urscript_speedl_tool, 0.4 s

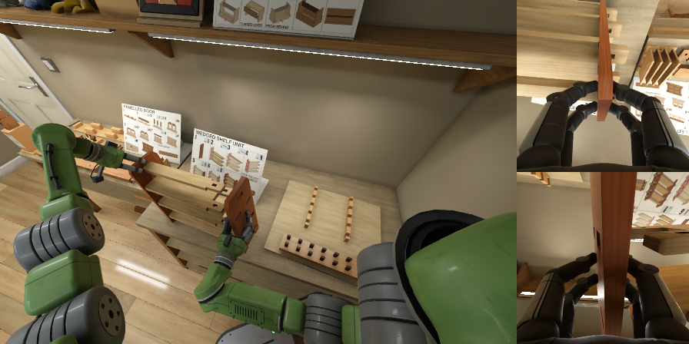R -54 628 354, 30 1 95, -95 10 30, 9, tips 18 -13 146, 18 12 146, -18 13 145, -18 -13 146. L -458 537 518, 32 84 45, -92 16 36, 9, tips 18 13 145, 18 -12 145, -18 -13 146, -18 12 146. Base. Head -18 48. Camera 1651, 0 74 67, 100 0 0

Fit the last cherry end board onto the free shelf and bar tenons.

speedl(in_tool([-0.003, 0.018, 0.006, -0.02, 0.01, -0.02]), a=5) # right
rq_move(255) # right
set_thumb([0.000, 0.000, 0.000]) # right
set_index([0.000, 0.000, 0.000]) # right
set_middle([0.000, 0.000, 0.000]) # right
set_ring([0.000, 0.000, 0.000]) # right
speedl(in_tool([0.000, 0.000, 0.000, 0.00, 0.00, 0.00]), a=5) # left
rq_move(255) # left
set_thumb([0.000, 0.000, 0.000]) # left
set_index([0.000, 0.000, 0.000]) # left
set_middle([0.000, 0.000, 0.000]) # left
set_ring([0.000, 0.000, 0.000]) # left
set_base([0.000, 0.000, 0.000])
set_head([0.00, 0.00])
